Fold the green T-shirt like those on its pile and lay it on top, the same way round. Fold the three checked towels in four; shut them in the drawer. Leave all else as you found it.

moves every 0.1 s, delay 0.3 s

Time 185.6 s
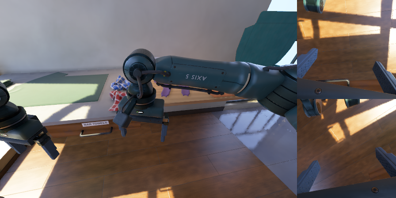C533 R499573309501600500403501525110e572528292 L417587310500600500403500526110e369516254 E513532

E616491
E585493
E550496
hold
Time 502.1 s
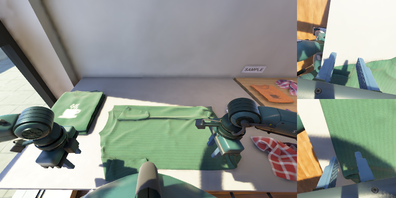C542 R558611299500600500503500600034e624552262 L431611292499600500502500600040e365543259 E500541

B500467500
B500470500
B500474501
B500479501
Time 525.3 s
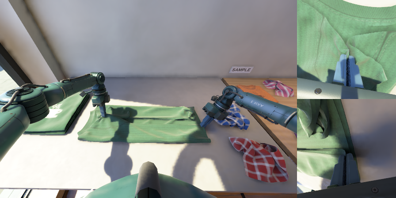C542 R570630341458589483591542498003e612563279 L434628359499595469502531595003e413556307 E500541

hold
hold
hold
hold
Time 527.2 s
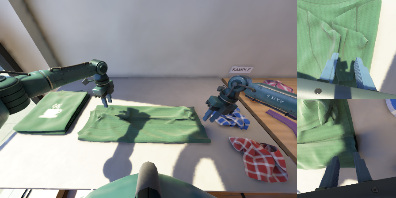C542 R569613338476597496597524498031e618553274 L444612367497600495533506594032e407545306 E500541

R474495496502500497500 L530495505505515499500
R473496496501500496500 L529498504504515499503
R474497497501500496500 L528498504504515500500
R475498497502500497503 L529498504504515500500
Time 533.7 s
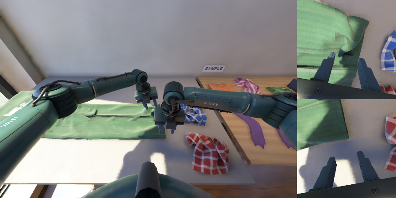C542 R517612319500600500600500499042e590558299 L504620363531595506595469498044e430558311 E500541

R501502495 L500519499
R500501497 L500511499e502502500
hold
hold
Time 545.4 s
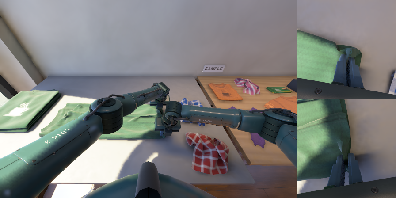C542 R516635332491599515600509498009e590569296 L515634380500592538600500499004e468563304 E500541

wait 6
R501501500 L500500500
R500497500499499499500 L499497500499501499500
R499492500499499498500 L498492500498501499500
R498487500 L497487500
R498486500500500498495 L498486500499500500500
R498488500 L498490500499500500500
R498490500499500499500 L499492500
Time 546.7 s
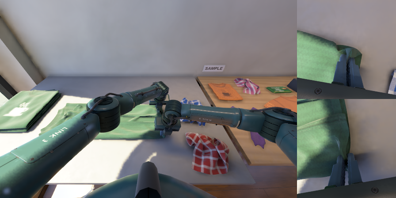C542 R516632332493599514600507499007e590567296 L515631379501593537600500499003e464561306 E500541

R499493500499500499500 L499494500499500500500
hold
hold
hold
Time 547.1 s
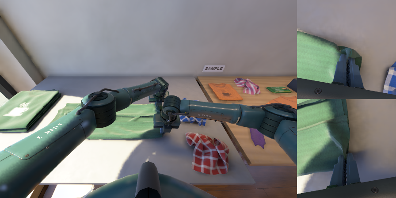C542 R515627332495599513600505499004e589565298 L514627380501593536600500498003e462559307 E500541

hold
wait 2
R498494500 L498494500
R495487499500500499500 L495487501
R491478499499500498500 L491478502499500500500
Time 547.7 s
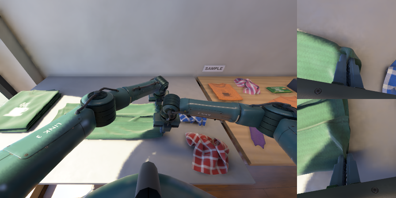C542 R515627332495599513600505499004e588565298 L514627379501594535600500498003e463559307 E500541

R488474499498500497500 L488473501
R485472500 L486472501498500500500
R484473500499500497500 L484473501498500499500
R484473500498500497500 L484474501498500499500
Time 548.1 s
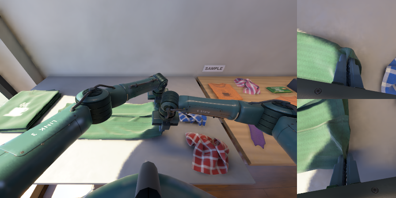C542 R512620331497599512600503499004e585562301 L511620380501594534600500498003e456555310 E500541

R482474500498500497500 L483474501498500498500
R481475500498500498500 L482474501498500498500e479485504
R480476500498500498500 L479476501497500498500e477484502
R481479500498500498500 L480479500497500498500
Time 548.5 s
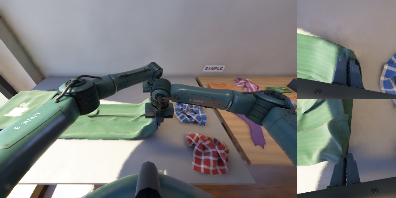C542 R506609331501600510600499499004e577557305 L505609380502595532600499498003e447550312 E500541

R483482500498500498500 L482482500498500498500
R486486501498500498500 L487487501499500498500
R490491500 L491491501
R495496500 L495496500
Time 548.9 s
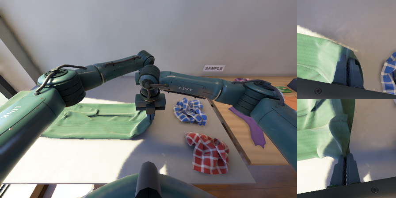C542 R498599331504600507600496499004e568551309 L496599381504596529600496498003e438544313 E500541

L498498500
hold
hold
hold
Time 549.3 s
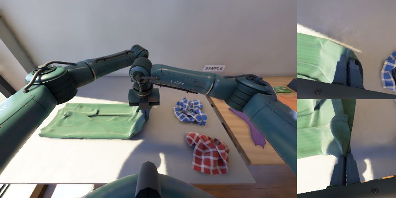C542 R494595332505600505600495499004e564550309 L493596381506596528600495498003e436543313 E500541

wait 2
B500501500
B500503500
B500506500
B500509500
B500513500
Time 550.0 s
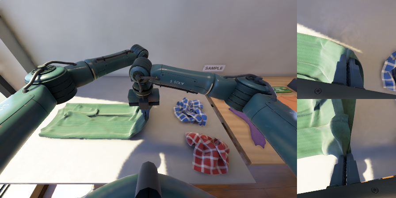C542 R494595331505600505600495499004e564550309 L493595381506596528600495499003e436543313 E500541

B500516500
B500519500
B500522500
B500525500
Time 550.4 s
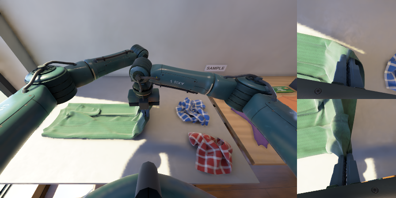C542 R494595331505600505600495499004e565550309 L493595381505596528600495499003e436543313 E500541

B500527501
B500529501
B500532500
B500534500
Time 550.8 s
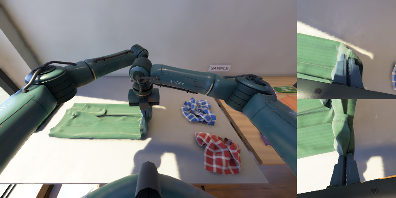C542 R494595331505600505600495499004e566550309 L493595381506596528600495499003e437543313 E500541

B499536500
B499537500
B500538500
B500540500
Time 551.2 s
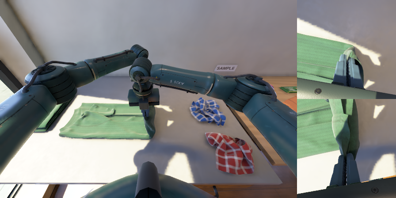C542 R494595331505600505600495499004e564550309 L493596381506596528600495499003e436543313 E500541

B500541501
B500541501
B500540500
B500540500
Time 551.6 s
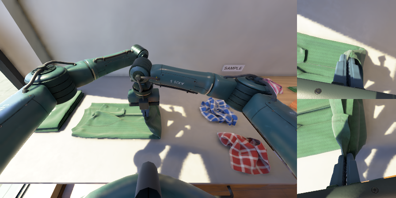C542 R494595331505600505600495499004e566550309 L493596381506596528600495499003e438543313 E500541

B500540500
B500540500
B500539500
B500538501
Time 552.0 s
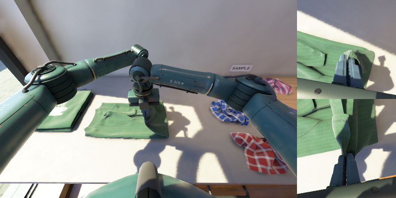C542 R494595331505600505600495499004e566550309 L493595381506596528600495499003e438543313 E500541

B500536501
B499534500
B499532500
B500530500
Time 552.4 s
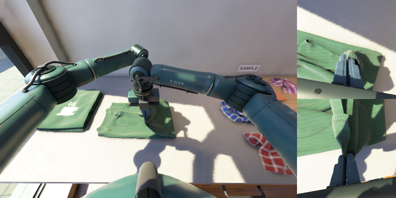C542 R494595331505600505600495499004e566550309 L493595381506596528600495499003e438543313 E500541

B500528500
B500525500
B500522500
B500519500
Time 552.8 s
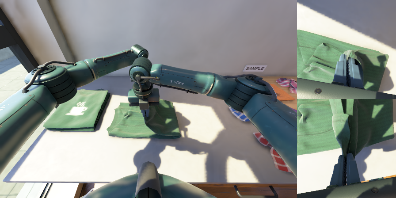C542 R494595332505600505600495499004e566550309 L493595381506596528600495499003e437543313 E500541

B500516500
B500513500
B500510500
B500507500
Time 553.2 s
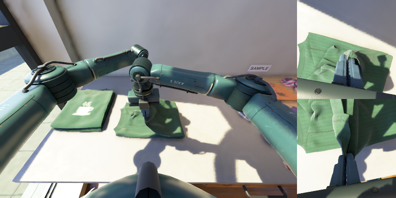C542 R494595331505600505600495499004e564550309 L493596381506596528600494499003e436543313 E500541

hold
hold
hold
hold
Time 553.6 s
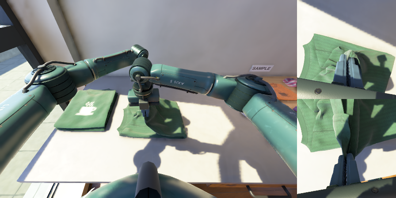C542 R494595331505600505600495499004e565550309 L493595381506596528600494498003e436543313 E500541

hold
hold
R496504500500500498500 L496504500500500498500
R491508500500500497500 L491508500500500496500
R484513500500500495500 L485513501500500493500
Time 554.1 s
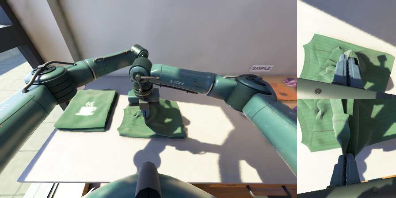C542 R494595331505600505600495499004e564550309 L493595381506596528600495499003e436543313 E500541

R481517501500500494500 L482516501500500491500
R480519501500500493500 L480519501500500490500
R480519501500500493500 L480519501500500490500
R481520500501500493500 L482520501500500491500
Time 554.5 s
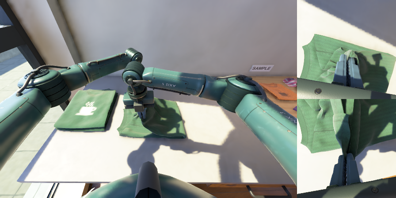C542 R490599332511599505599489499004e559551310 L489599381512595528599488498003e430545312 E500541

R482521500501500494500 L482521500500500492500
R482521500500500495500 L482521500500500493500
R482521500500500496500 L482521501500500493500
R482522500500500496500 L483522501500500493500
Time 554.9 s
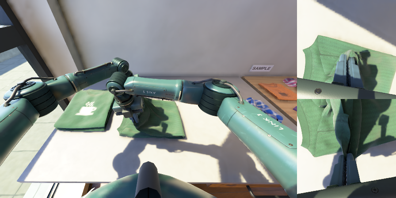C542 R481609332522597505598478499004e542553309 L480609382526593527596473498003e417554309 E500541

R483523500500500497500 L483523501501500493500
R485521500500500497500 L485521500501500494500
R488518500501500497500 L488518500500500495500
R491514500 L491514500500500496500
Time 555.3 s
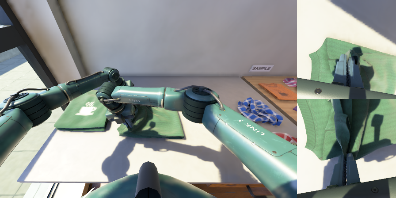C542 R473618332527596504596473499004e529557305 L473618382536589527593463498003e411561305 E500541

R494510500500500499500 L494510500
R497505500500500499500 L497505500
Le499497501
hold
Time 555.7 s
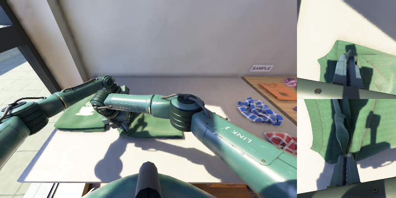C542 R469624332530595505595470498004e522560302 L469624382541587527591458498003e409565303 E500541

hold
L500499500500500499500
hold
hold
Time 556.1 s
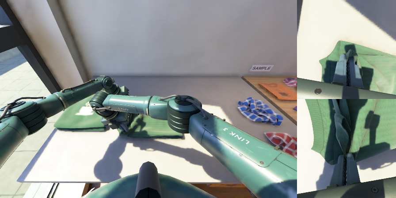C542 R469625332531595505595469498004e521560301 L469625382541587527591458498003e408564303 E500541

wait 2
R499502500 L498502500
R498504500 L497504500
R497506500500500501500 L496506501
R497507500 L496506501499500499500
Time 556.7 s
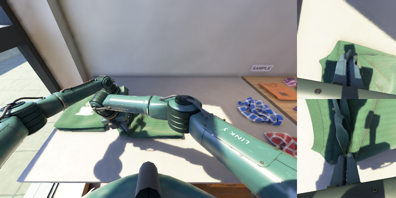C542 R469624332531595505595469498004e521560301 L469624382541587527591458498003e408564303 E500541

R497506500e498511494 L496505501
R498504500e497513494 L497504501
Re500509496
R500501501500500500500
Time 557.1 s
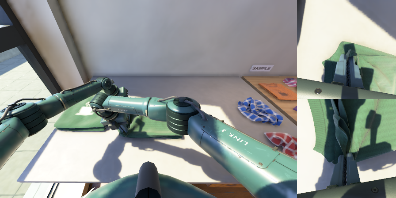C542 R468627332530595505595470498004e520562300 L467627382542587526590457498003e409566302 E500541

hold
R500500500
hold
hold
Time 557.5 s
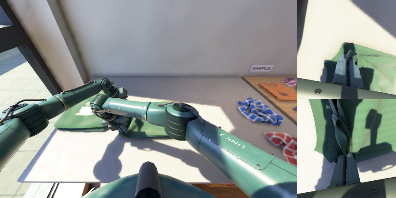C542 R467628332530595505596470498004e519565299 L466628383542587526590457498003e409566302 E500541

R500500500500500500516 L500500500500500500516
hold
hold
hold
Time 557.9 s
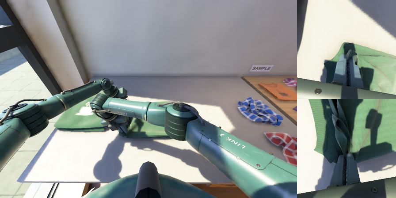C542 R467628332530595505596471498005e519565299 L466628383542587526590457498003e409566302 E500541

hold
hold
hold
hold
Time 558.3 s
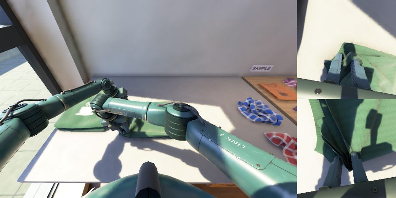C542 R467628332530595505596471498020e519565299 L466628383542587526590457498019e409566302 E500541

R495500500500500503500 L495500500500499503500
R490500500500500506503 L490500500500499505503
R487500500500500510503 L487500500500500508500
R487498500500500512505 L486498499500500510503
R491486500502500513500 L489487499500500512500
R496475500504500512503 L493476498500500513503
R500473500505500510500 L497474497500500513500
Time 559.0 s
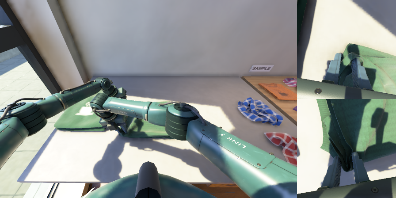C542 R463628332520598505598481498025e522565300 L462628383534590527594465499025e408564303 E500541

R502481499504500507500 L499481495500500511500
R505488499503500506500 L504489495499500509500
R510493499503500505504 L509493495499500508504
R516495499502500504500 L517495495500500507500
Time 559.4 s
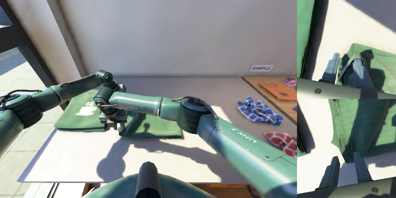C542 R462620332505599510600495498028e531564304 L460620382519594528598480499028e408558305 E500541

R521496499502500504500 L522495495500500507500
R526496499503500504500 L528496494500500507500
R531497499503500504503 L533497494500500507503
R536498498502500504500 L538498493499500507500e534492510
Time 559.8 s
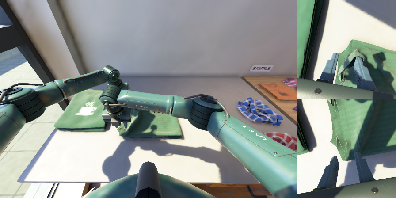C542 R466616332498599514600503498032e541564306 L463616380508596528600492499032e411555307 E500541

R540498498502501504500 L542498494499500507500
R545498498503501504500 L549498493500500507500
R547499499503500504504 L552498492500500507503
R546499499502500504500 L551499493500500507500
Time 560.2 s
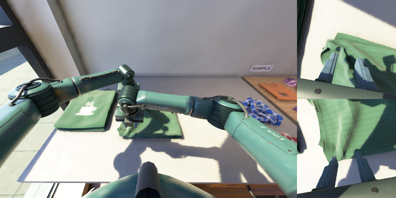C542 R480615331491598519600510498035e563566306 L478615376497596527600504499035e428551311 E500541

R542499499502500503500 L546500494500500506500
R533500498501500502500 L537500495500501504500
R524500499501500501500 L527500496500501503500
R512500500 L514500498
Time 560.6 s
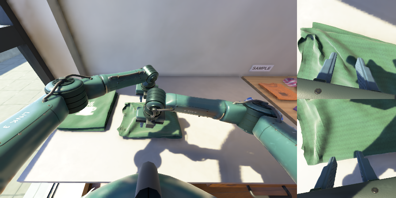C542 R499614330485596523599516498039e584567300 L499614373487595528599514499038e451551311 E500541

hold
hold
hold
hold
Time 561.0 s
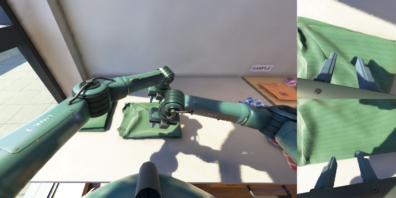C542 R508614330483595525598518498039e590567296 L509614372483595528598518498038e460552309 E500541

B500499500
B501494500
B503486500
B504479500
B505473500
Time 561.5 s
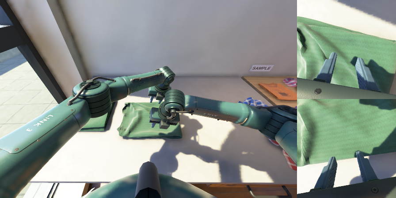C542 R508614330484596525598517498039e590567296 L509614372484595528598518498038e460552309 E500541

B506469500
B507466500
B507465500
B507466500
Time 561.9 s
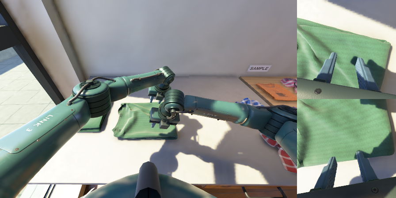C542 R508614330484596525598517498039e590567296 L509614372484595528598517498038e460552309 E500541

B506470500
B505474500
B504479500
B503486500
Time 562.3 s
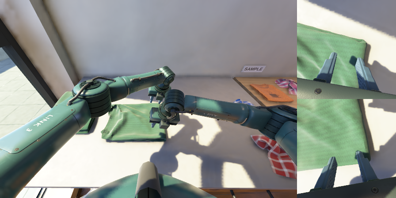C542 R508614330484595525598517498039e591567297 L509614372484595528598518498038e461552309 E500541

B501494500
hold
hold
hold
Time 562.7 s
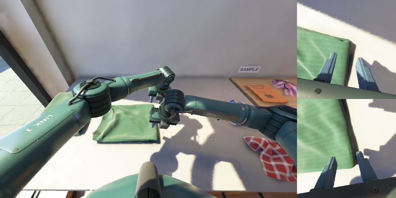C542 R508614330483595525598518498039e590567296 L509614372483595528598518498038e460552309 E500541

hold
hold
hold
R499505500499500500500 L498505500499500500500
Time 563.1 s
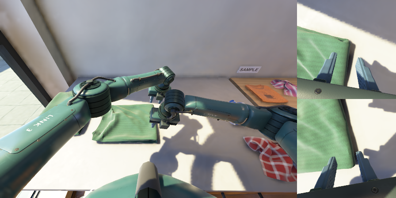C542 R508614330484596525598517498039e590567296 L509614372484595528598518498038e460552309 E500541

R498511500498500500500 L495511500497499500500
R497517500496499500500 L493518499495499500500
R496521499496499500500 L493522498493499500500
R497524499496499500500 L494524499494499500500
R498525499 L496524499496499500500
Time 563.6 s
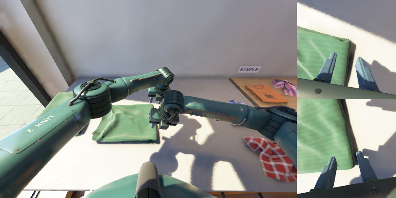C542 R507617330484596523598517498039e589568296 L507617372483595525598518499038e461554308 E500541

R498522500 L498522499
R499519500500500500500 L499520500
R499515500 L499515500
R500510500 L500510500
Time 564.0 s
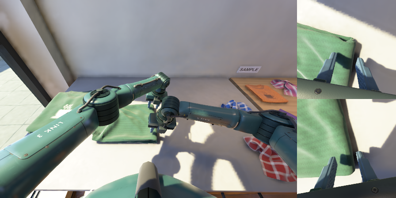C542 R506626330483597518598517498039e587572296 L505626371483597518598518498038e466558306 E500541

R500505500
R500502500 L500503500
hold
L500501500
